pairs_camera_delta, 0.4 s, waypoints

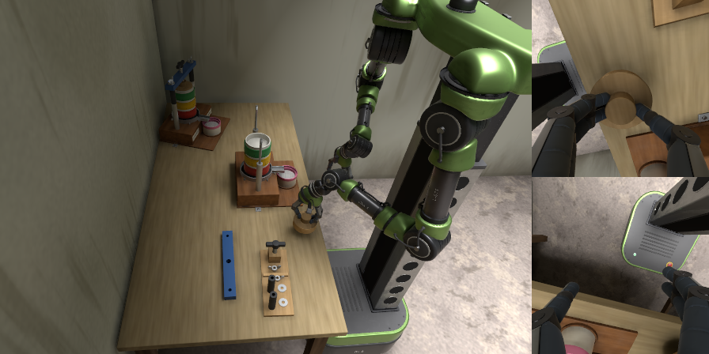R 318 1 1590, -6 73 68, 46 62 -63, 115, tips 0 -67 145, 12 65 147, -12 65 147. L 157 157 1397, -6 73 68, -97 -22 15, 31, tips 0 27 145, 12 -22 147, -12 -22 146. Base. Camera 1135, 6 -73 -68

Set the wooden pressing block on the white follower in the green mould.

R: position x=+0 y=+0 z=+0 rotation rx=+0.0 ry=+0.0 rz=-0.1 grip=+1 thumb thumb_x=+0 thumb_y=+0 thumb_z=+0 index index_x=+0 index_y=+0 index_z=+0 middle middle_x=+0 middle_y=+0 middle_z=+0 | L: position x=-50 y=-100 z=-14 rotation rx=-0.3 ry=+2.5 rz=+2.2 grip=-15 thumb thumb_x=+0 thumb_y=-16 thumb_z=-5 index index_x=+0 index_y=+14 index_z=-4 middle middle_x=+0 middle_y=+13 middle_z=-4 | base forward=+0 left=+0 turn_left=+0.0
